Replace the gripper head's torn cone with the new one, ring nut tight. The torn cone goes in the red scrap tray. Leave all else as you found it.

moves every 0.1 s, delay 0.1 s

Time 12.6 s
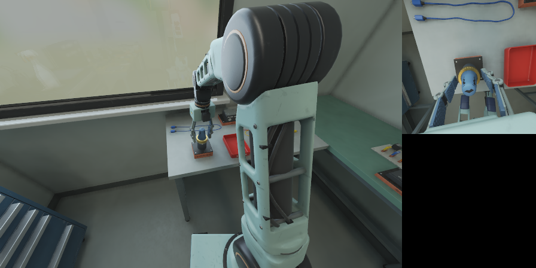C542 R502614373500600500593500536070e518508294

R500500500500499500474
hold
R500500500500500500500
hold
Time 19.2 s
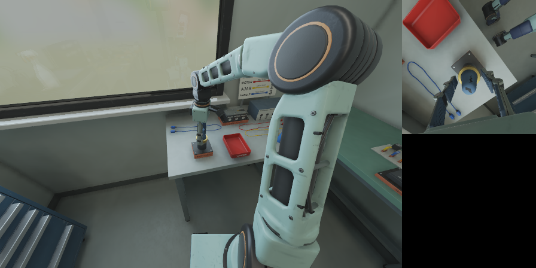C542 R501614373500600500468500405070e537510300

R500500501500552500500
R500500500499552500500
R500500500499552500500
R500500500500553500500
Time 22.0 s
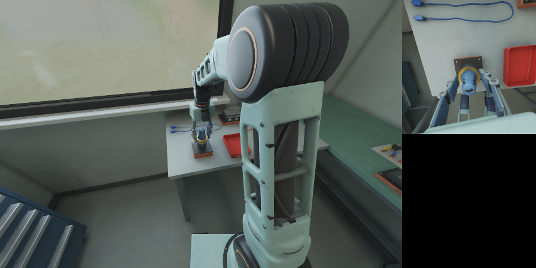C542 R501614373500600500593499536058e520508295

hold
hold
R500500500500487500500
R500500500500473500500
R500500500500462500500
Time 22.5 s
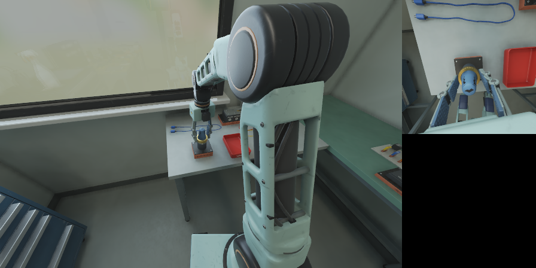C542 R502614373500600500590500543058e521508295

R500500500500452500500
R500500500500448500500
R500500500500448500500
R500500501500448500500
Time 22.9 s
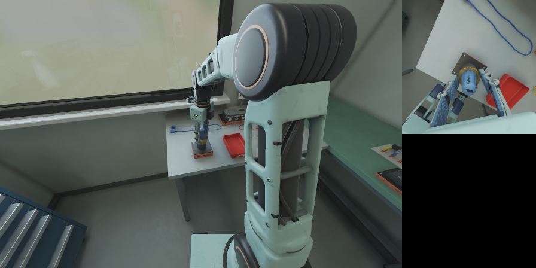C542 R501614373500600500542500591058e523508295

R500500501501448500500
R500500501501447500500
R500500501501447500500
R500500501501447500500
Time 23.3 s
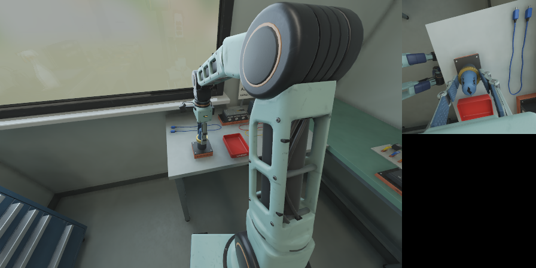C542 R501614373500600499464500593058e526508296

R500500502501447500500
R500500502501447500500
R500500502501447500500
R500500502501448501500
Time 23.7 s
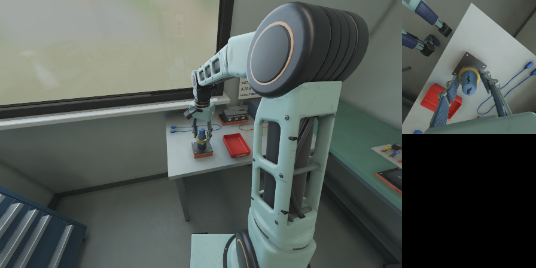C542 R501614373500600499407501537058e529508298

R499500502501447501500e511501503
R499500502501446501500
R499500502501448501500
R499500502501447501500
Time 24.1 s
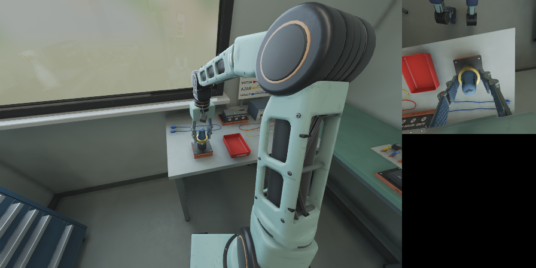C542 R502614373501600499409500460058e533509299

R499500502501447501500
R498500502501447501500
R498499502500447500500
R498499502500448500500
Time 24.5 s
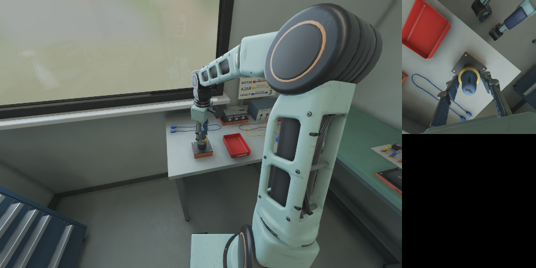C542 R502614373500600500467500406058e536510300

R498498501501446501500e514504505
R498498501500447501500
R498497501500448501500
R498497501500448501500
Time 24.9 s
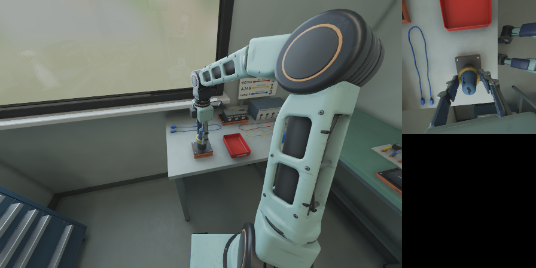C542 R502613373501600500546499411058e542511302

R498497500500446501500
R498496500501448501500
R498496500501447501500
R499495500500447501500
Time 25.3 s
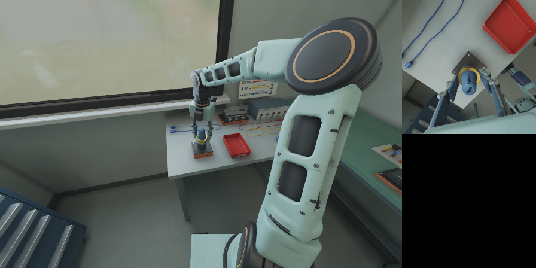C542 R502613373501600500596499472058e547514304

R499495500500449501500
R500499500500459500500
R500501500500471500500e515510508
R500500500500485500500
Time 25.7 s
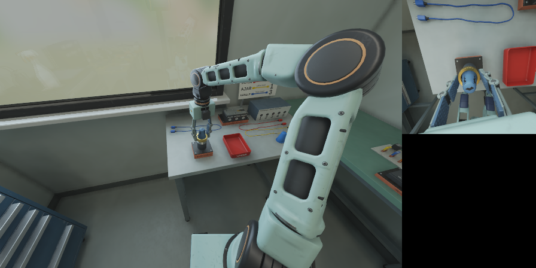C542 R501612373500600500590500544058e553517307

R501500500500495500500
hold
hold
R500495499e504502501
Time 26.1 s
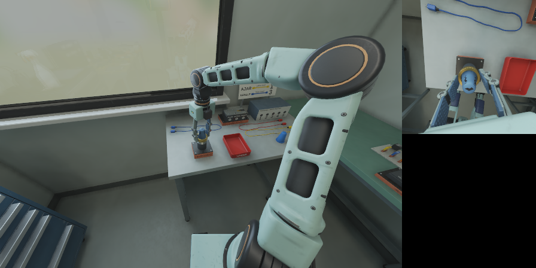C542 R501612373500600500583500556058e556519309

R500489499e507503501
R500480500500501500500e507502499
R500472500e507503500
R498461501499501500500e504502500
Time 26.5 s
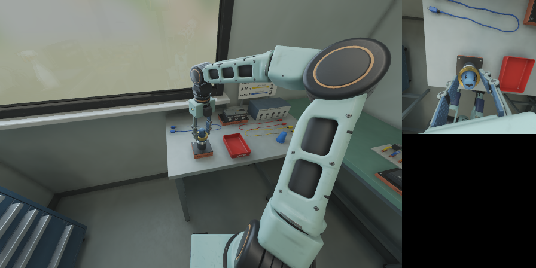C542 R501607373500600500583500555058e559519309

R495456504499502500500e495498501
R482465514500502500500e482503512
R468479524500502500500
R460493530500502499500
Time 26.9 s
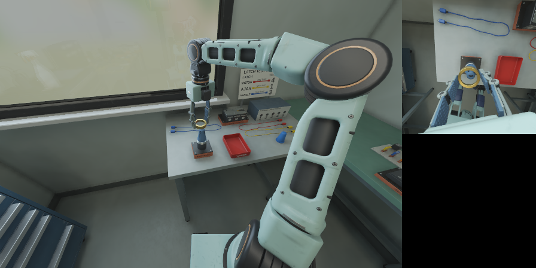C542 R498590376499600500585500553058e556520311

R458501531500502500500
R461514529501502500500
R467526526502502500500
R478538517502502500500
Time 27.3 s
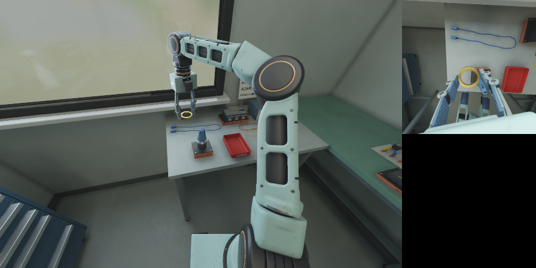C542 R481590389500600499586500550058e539530325

R490547509501502501500
R497552503501502501500
R500554501e510515511
R500551500500501500500
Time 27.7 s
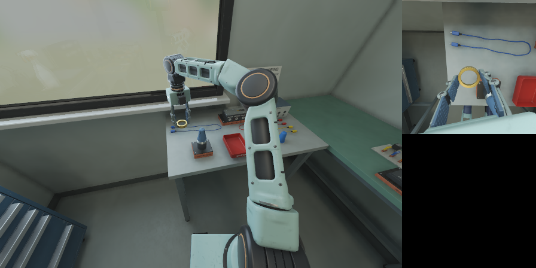C542 R474610394500600500588500548058e535537332

R501547500500502501500
R500539500
R500528500
R500520499
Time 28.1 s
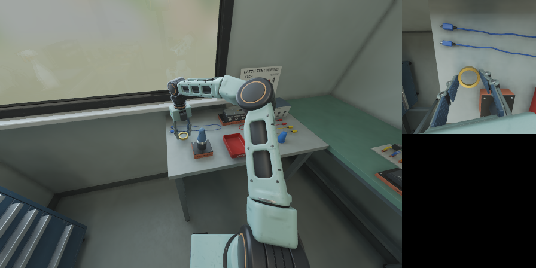C542 R475631394500600500589500546058e538544336

R500514500
R500507500
hold
hold
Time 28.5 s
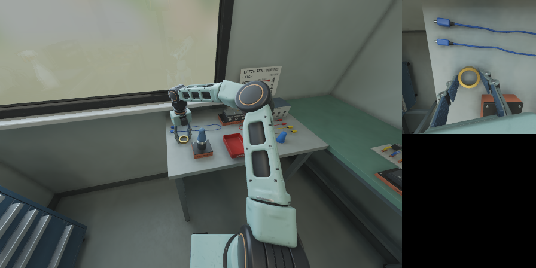C542 R474637394500600500589500546058e538546337

R500503500500501500515
hold
hold
hold
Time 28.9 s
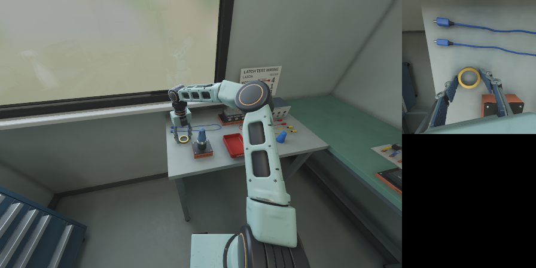C542 R474637394500600500589500545070e538546337

R500495500
R500487500
R500475500500501500500
R500463500500502500500
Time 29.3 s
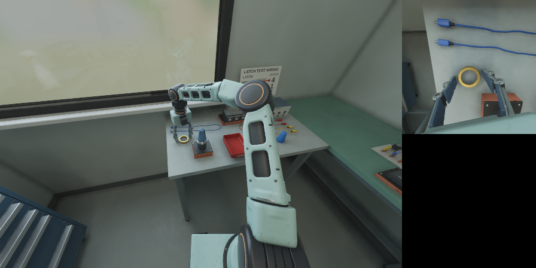C542 R474635394500600500589500545073e538545336

R500455500500502500500
R500452500500502500500e497487492
R500450499499503500500
R501450499499503500500
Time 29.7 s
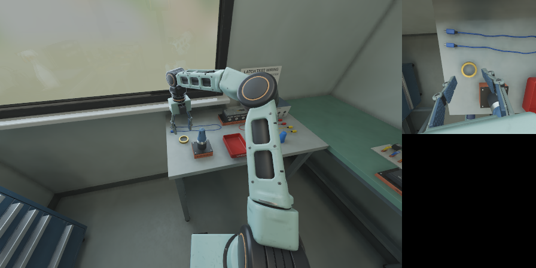C542 R474616394500600501591500542073e537539333

R505452496500503500500
R513456490500503499500
R523465483500503499500
R532478475500503500500
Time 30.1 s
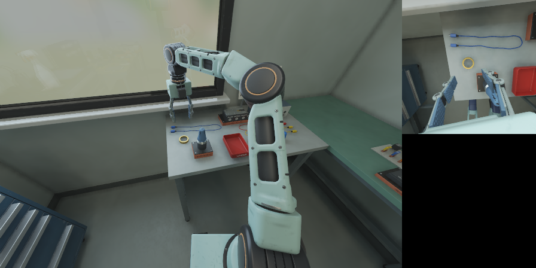C542 R477595392500600500593500538073e537532327

R538491471499503500497e536477471
R540498470499503500500
R536509472499503500500
R529524477499503500500
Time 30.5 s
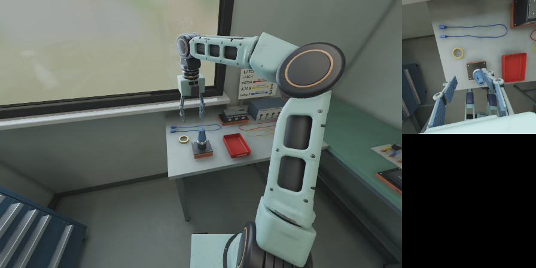C542 R493589380500600501594500533070e551520313

R518536486499503500500
R508541495499503500500
R501536499499502499494
R500526500
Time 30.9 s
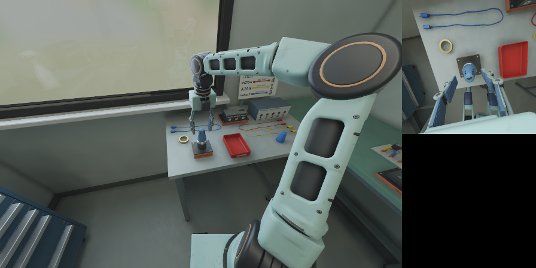C542 R501603373499600501596500529070e558518307

R500515500
R500507500
hold
R500499500
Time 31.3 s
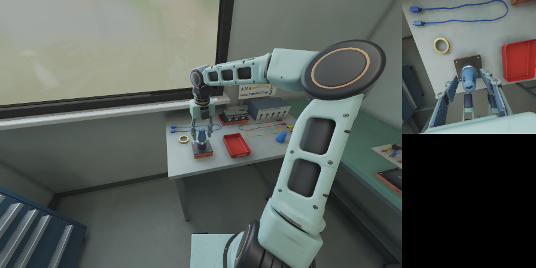C542 R501611373500600500596500529064e558520310

hold
hold
hold
R500500500500500500462
hold
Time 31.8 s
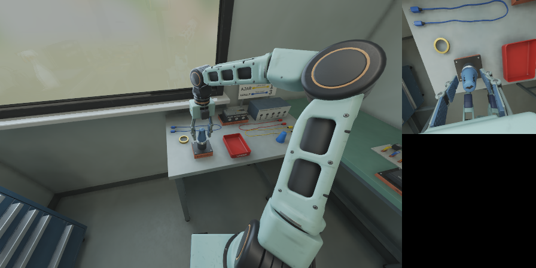C542 R501611373500600500596500529064e558520310

hold
hold
hold
hold
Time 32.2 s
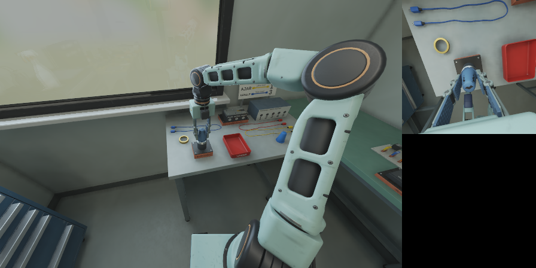C542 R501611373500600500596500529040e558520310

hold
hold
R500496500500501500500
R500488500500502500500
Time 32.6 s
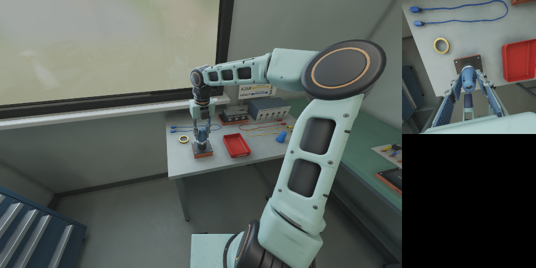C542 R501611373500600500596500528040e558520310

R506480501500505500500
R517475503500508500500
R529478505500509501500
R540489506500509500500
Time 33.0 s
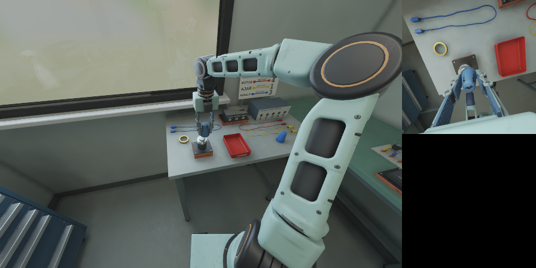C542 R506602374500600501598500520040e558517306

R547498507499509500500e518501489
R549501508499509500500e519503491
R548501508500509499500e516502491
R548503508500509499500
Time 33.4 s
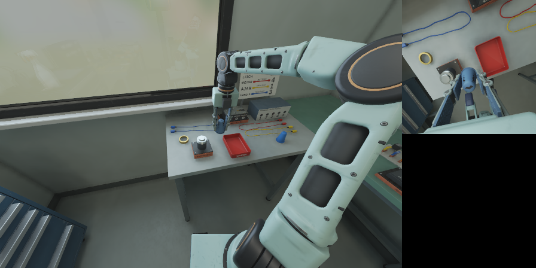C542 R527601377499600500600501506040e566517300

R545511507500510499500
R542521507500511500500
R533530505500511500500
R521536503500510499500
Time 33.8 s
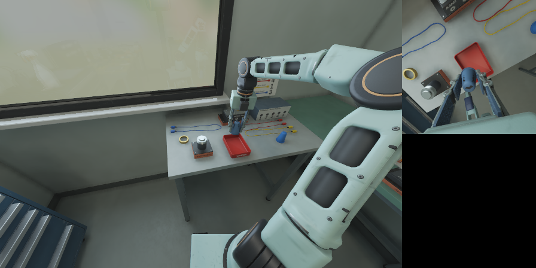C542 R546607380499600500599501490040e572519298

R511535502501509499500
R503526501501506499500
R501516499500503500500
R500506500500501500500
